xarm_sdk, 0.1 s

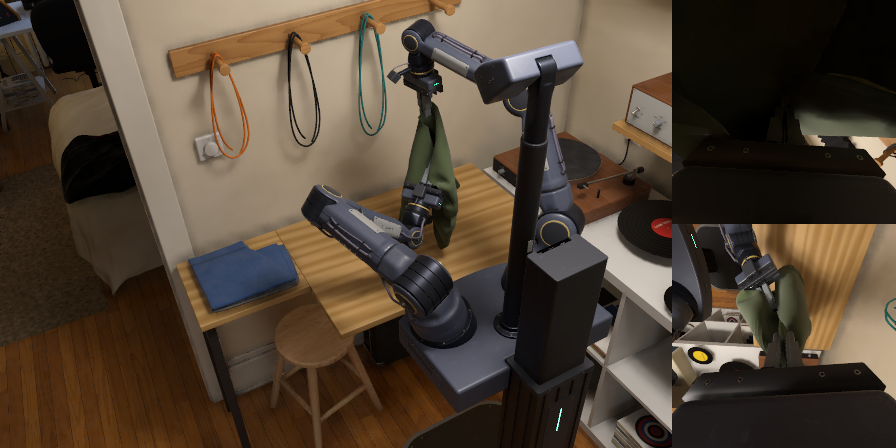R 491 -82 1303, 1 -10 -100, 99 13 0, 5. L 459 -92 1139, 42 -67 62, 85 53 0, 4. Base. Camera -845 779 2173, 73 -30 -62, -45 -89 -9
right.set_servo_cartesian([491.3, -82.2, 1302.6, -179.8, 5.6, 97.3])
right.set_gripper_position(40)
left.set_servo_cartesian([459.0, -92.0, 1139.4, 0.3, 52.0, -57.6])
left.set_gripper_position(30)
base.move(0.0, 0.0, 0.0)

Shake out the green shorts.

right.set_servo_cartesian([491.2, -82.1, 1303.3, -179.8, 5.7, 97.2])
right.set_gripper_position(8)
left.set_servo_cartesian([459.3, -91.4, 1139.7, 0.3, 52.0, -57.6])
left.set_gripper_position(46)
base.move(0.2, 0.0, 0.0)
